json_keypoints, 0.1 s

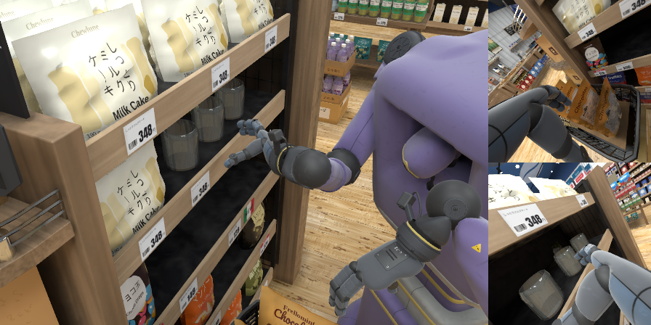R 575 -184 340, 83 -49 -28, -50 -87 3, 83, tips 17 -30 90, 26 112 92, 7 112 92. L 466 191 255, 0 0 -100, -100 0 0, 83, tips 17 11 104, 26 -92 107, 7 -92 107. Camera 799 542 808, -27 -78 -56, -95 32 1
{"right": {"points": [475.3, -125.5, 373.8, 600.3, -139.4, 339.1, 549.1, -228.3, 341.8], "thumb": [16.7, -30.5, 90.4], "index": [26.3, 112.4, 92.3], "middle": [7.2, 112.4, 92.3]}, "left": {"points": [466.7, 190.6, 374.7, 414.9, 190.5, 255.0, 517.5, 190.6, 254.5], "thumb": [16.8, 10.8, 104.2], "index": [26.3, -91.8, 106.6], "middle": [7.2, -91.8, 106.6]}}

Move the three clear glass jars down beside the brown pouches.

{"right": {"points": [508.8, -161.3, 369.4, 633.8, -175.6, 334.7, 582.4, -264.3, 337.5], "thumb": [16.7, -19.5, 99.3], "index": [26.3, 99.9, 101.8], "middle": [7.2, 99.9, 101.8]}, "left": {"points": [466.9, 190.2, 374.6, 415.4, 189.9, 254.7, 518.0, 190.0, 254.5]}}
